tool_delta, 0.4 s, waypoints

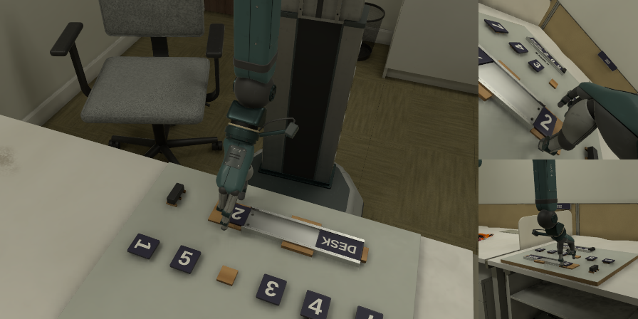R -12 644 512, -6 99 -8, -37 -10 -92, 48, tips 15 3 124, 15 90 125, 6 43 73. Camera 689, 0 70 71, 100 0 0

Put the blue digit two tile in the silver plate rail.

R470524481448499509499t500501500i500500500m500500501
